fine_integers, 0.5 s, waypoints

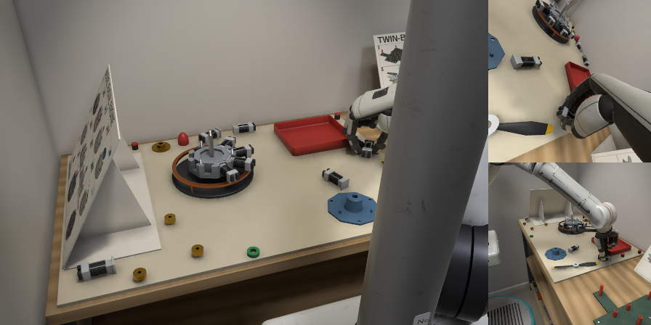R 668 -291 35, 16 -13 -98, 64 77 0, 19, tips 21 45 176, 34 86 178, 9 86 177, -14 57 92, -30 56 83. Base. Camera -245 325 628, 82 -24 -52, -29 -96 -2
66753,-29116,3550,10042,27679,-998,1945,2083,4546,17619,3354,8632,17818,854,8610,17666,-1428,5738,9193,-3006,5606,8288,0,0,0

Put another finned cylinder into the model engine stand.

66753,-29116,4950,10162,27626,-1010,285,2347,6875,16857,3154,7208,17389,849,7697,17358,-1413,5835,8409,-2980,5790,7635,28,8,5
